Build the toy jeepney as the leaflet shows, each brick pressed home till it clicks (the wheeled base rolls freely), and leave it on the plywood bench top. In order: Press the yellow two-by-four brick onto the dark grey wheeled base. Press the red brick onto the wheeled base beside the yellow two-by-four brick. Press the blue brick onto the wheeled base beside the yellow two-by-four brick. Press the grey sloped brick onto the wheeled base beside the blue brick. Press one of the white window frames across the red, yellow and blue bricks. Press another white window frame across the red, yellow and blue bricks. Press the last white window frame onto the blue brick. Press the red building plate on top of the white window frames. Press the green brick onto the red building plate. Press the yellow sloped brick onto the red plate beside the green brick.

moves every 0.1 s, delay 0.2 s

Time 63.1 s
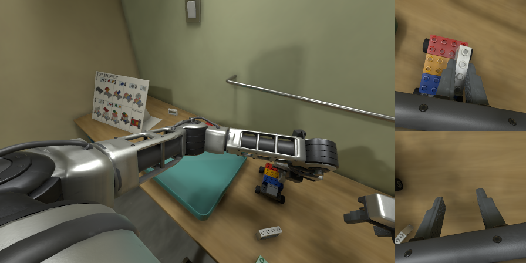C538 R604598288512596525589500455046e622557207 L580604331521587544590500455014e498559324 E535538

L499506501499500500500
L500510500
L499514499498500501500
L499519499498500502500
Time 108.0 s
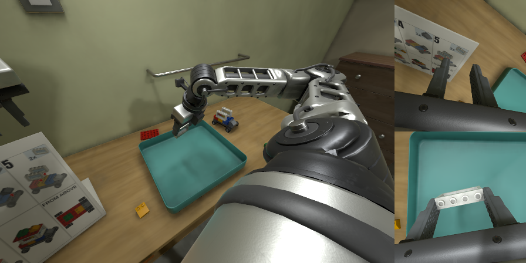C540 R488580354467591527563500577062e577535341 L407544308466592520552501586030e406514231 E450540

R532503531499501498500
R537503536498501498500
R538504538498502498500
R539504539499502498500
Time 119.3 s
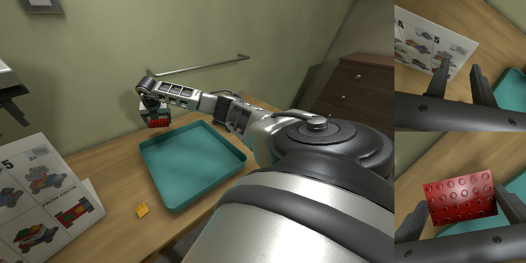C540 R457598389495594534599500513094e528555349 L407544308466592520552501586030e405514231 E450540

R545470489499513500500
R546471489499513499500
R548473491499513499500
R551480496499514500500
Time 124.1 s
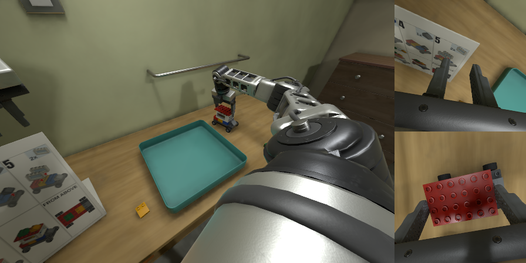C540 R539599420523594525574500432094e566545346 L407544308466592520552500586030e406514231 E450540

R499529499
R499528499
hold
hold
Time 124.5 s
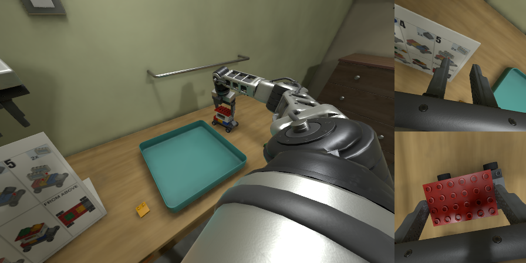C540 R539600421522594525574501432094e565546347 L407544308466592521552500586030e406514232 E450540

hold
hold
R500518499498500500500
R500510500499500500500
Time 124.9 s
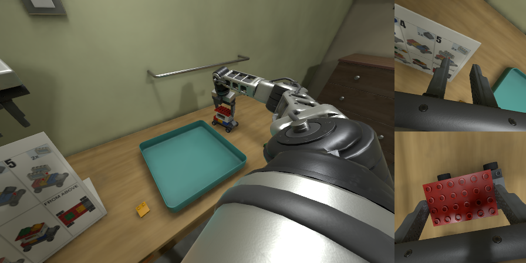C540 R539600421522594525574501432094e565546347 L407544308466592521552500586030e406514232 E450540

R500505500
R500501499499500499500
R500499499
R500498500
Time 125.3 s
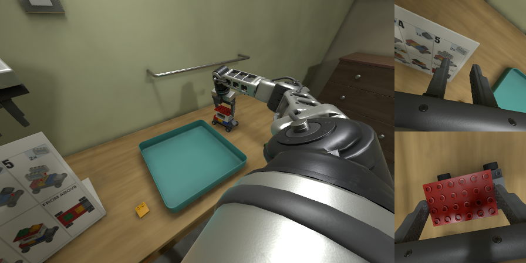C540 R539600420522594525574501432094e566545346 L407544308466592520552500586030e406514231 E450540

R500499500
R500500500500500500516
hold
hold
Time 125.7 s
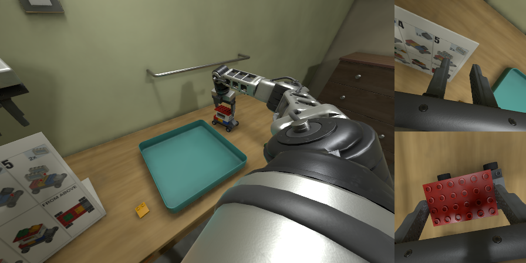C540 R539600420523594524574499432094e565545346 L407544308466592520552501586030e406514231 E450540

hold
R500499500
R500492500
R500483500
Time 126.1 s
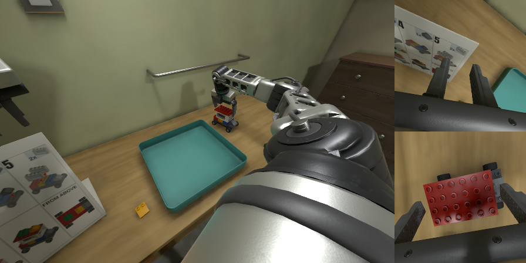C540 R539600420523594524574499432110e565545346 L407544308466592520552501586030e406514231 E450540

R502471498
R505462495501501500460
R513459487501503500460
R522463479501505499460
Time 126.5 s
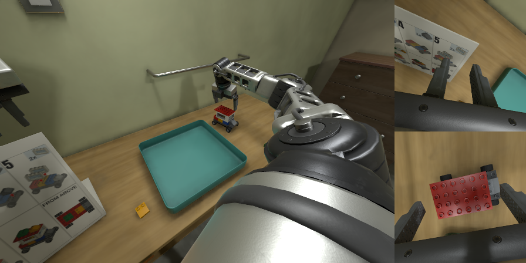C540 R539590419523594524573500432109e566543346 L407544308466592520552501586030e406514231 E450540

R529471473501506498500
R533479468501506498500
R535489466501506499500e537467470
R537496464501506499500e533466466
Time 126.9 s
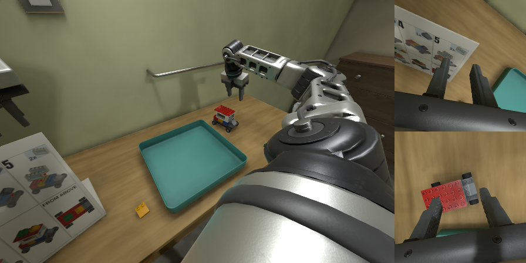C540 R549575410526593525568500427055e577534341 L407544308466592520552501586030e405514231 E450540

R537501464500506499500e529467463
R537503464500506498500e524471463
R535510465501506498500e520478465
R534518467501506498500
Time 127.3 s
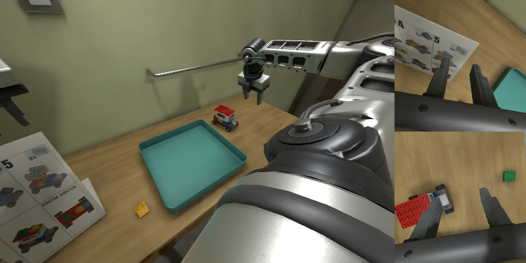C540 R566573394531592524562500421055e592519327 L407544308466592520552501586030e406514231 E450540

R529528472501507499500
R524536477501507499500
R520542482500506498500
R516545485500506498500
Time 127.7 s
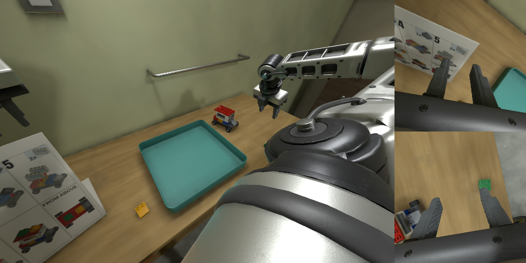C540 R579583381535591523554501416055e599511313 L407544308466592520552501586030e405514231 E450540

R513545487501505498500
R511541488501504498500e498510509
R507531492500503499500
R503521497
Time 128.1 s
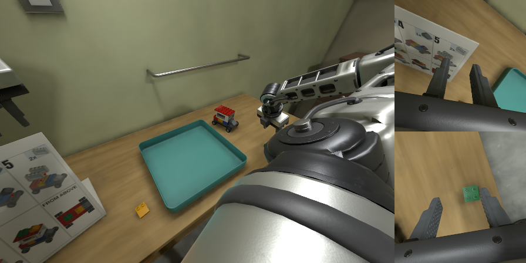C540 R587602375540589521547500411055e599511314 L407544308466592520552501586030e405514231 E450540

R501511499
hold
hold
hold
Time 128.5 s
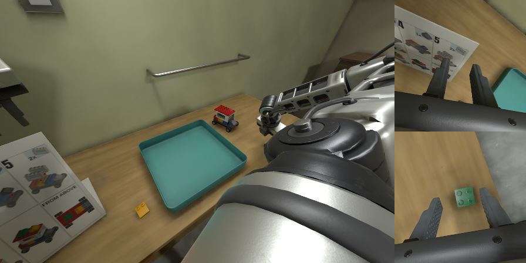C540 R588610373540589520545500411055e598515317 L407544308466592520552501586030e406514231 E450540

R501507499
R503514498501501500500
R502517498
R501517498
R501517499
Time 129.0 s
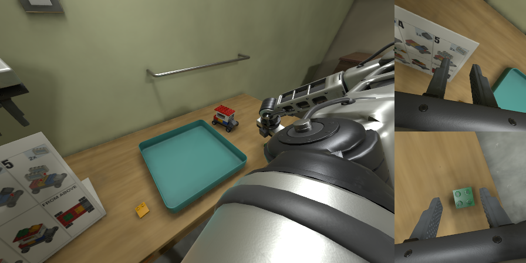C540 R589613373540589520544500410055e597515319 L407544308466592520552501586030e406514231 E450540

R501514500
R500508500
hold
hold
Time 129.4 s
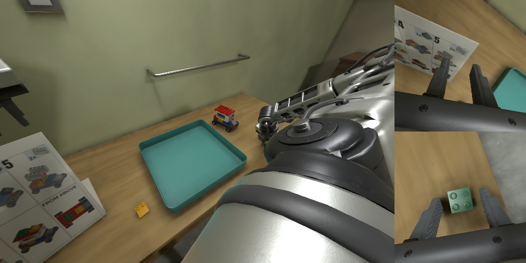C540 R589620372541589520544500410055e596518322 L407544308466592520552501586030e406514231 E450540

R500500500500500500460
R500500500500500500460
R500500500500500500460
R500500500500500500490
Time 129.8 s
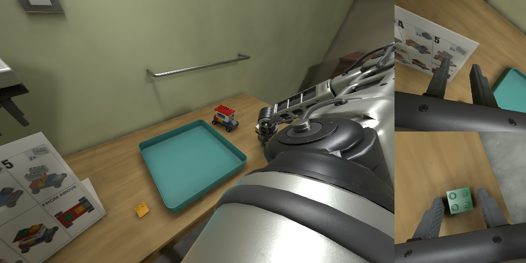C540 R589621373541589520544500410034e595518322 L407544308466592520552501586030e406514231 E450540

R500499500500500500490
R500492500500500500490
R499483500
R497471502500499500500
R494462506500498500500
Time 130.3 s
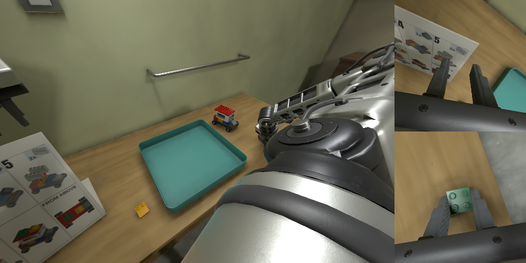C540 R589619372541589520544500410030e596518322 L407544308466592520552501586030e406514231 E450540

R490457510499496500500
R486456515499495500500e504496491
R481458519500494500500
R478461522500494500500
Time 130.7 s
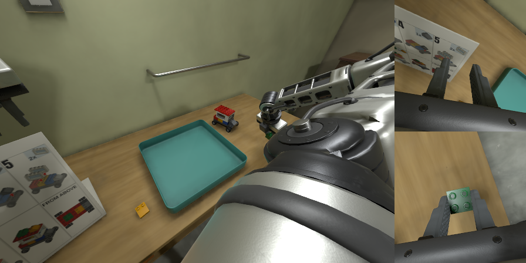C540 R586604375540589521547500412030e598512316 L407544308466592520552501586030e406514231 E450540

R474468526500494500500
R470476530500493500500
R466487534501493500500
R464494535501493500500
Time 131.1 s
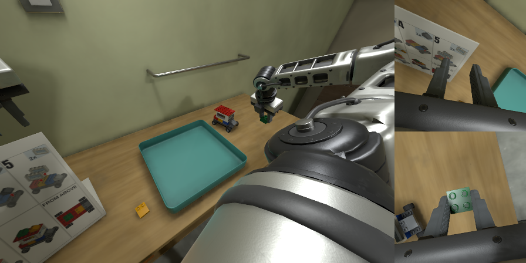C540 R577587384538589524555500416030e598514317 L407544308466592520552501586030e406514231 E450540

R464498536500494500500
R464500536500494500500
R464502536501494499500
R464502536501493499500
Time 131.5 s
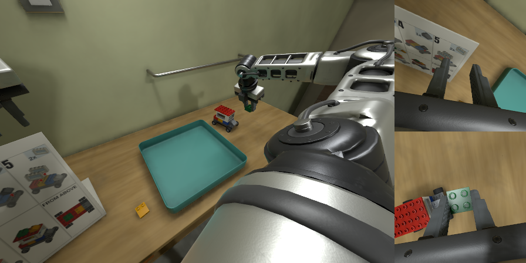C540 R561583399535590528563500422030e589523330 L407544308466592520552501586030e405514231 E450540

R464504535501493500500
R466508533501495500500
R472513527501496500500
R480516519501496500500
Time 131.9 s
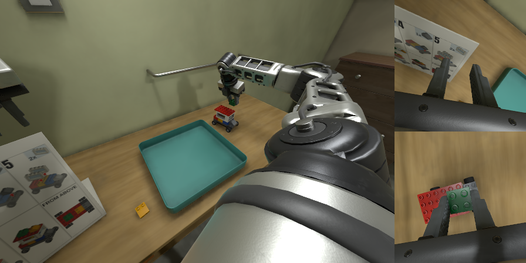C540 R547584412533589531569499428030e575537343 L407544308466592520552501586030e406514231 E450540

R491517510
R497516504
R500511501
hold
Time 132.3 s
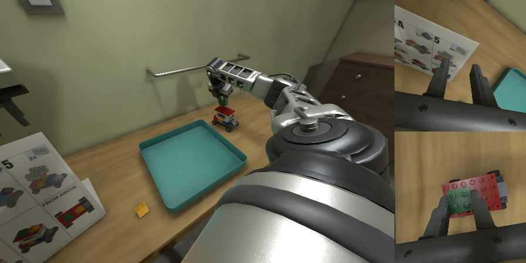C540 R536591422531589533574500432030e563544347 L407544308466592520552501586030e406514231 E450540

hold
hold
R500502499
R501505499
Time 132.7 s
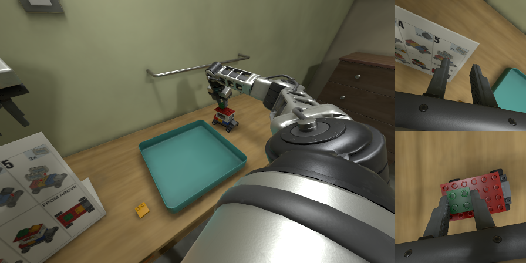C540 R536594423531589533574500432030e563544347 L407544308466592520552501586030e405514231 E450540

R501506499500499500500
R500505500
R500503501
hold
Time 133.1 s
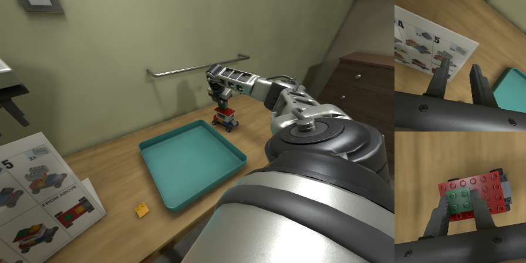C540 R536595422530589534574500433030e563545347 L407544308466592520552501586030e405514231 E450540

R500501500
R499502499
R500506499e501497500
R500509499499500501500
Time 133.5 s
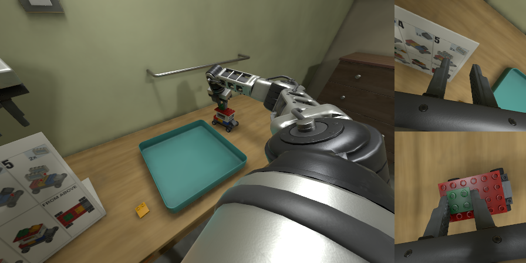C540 R536596423530589534574500433030e563545347 L407544308466592520552501586030e406514231 E450540

R500513500
R499518500497500501500
R500521499497500502500
R500525499
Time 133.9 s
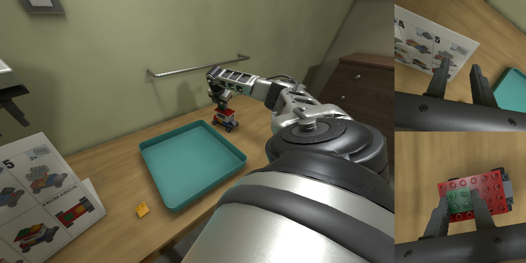C540 R536597423530589534574501433030e564544348 L407544308466592520552500586030e406514231 E450540

R499526499
hold
hold
hold
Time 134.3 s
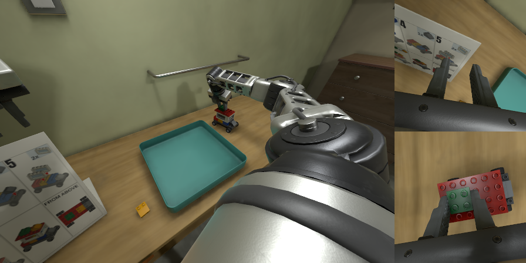C540 R536597424530589534574501433030e563545348 L407544308466592521552500586030e406514232 E450540

R499517500498500501500
R500510500499500500500
R500505500
R500501500
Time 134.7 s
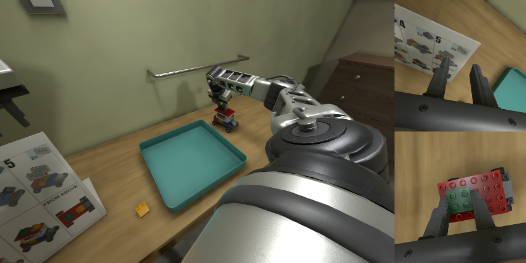C540 R536597423530589534574501433030e563544348 L407544308466592520552500586030e405514231 E450540

R500499500
R500498500500500500500
hold
R500500500500500500516
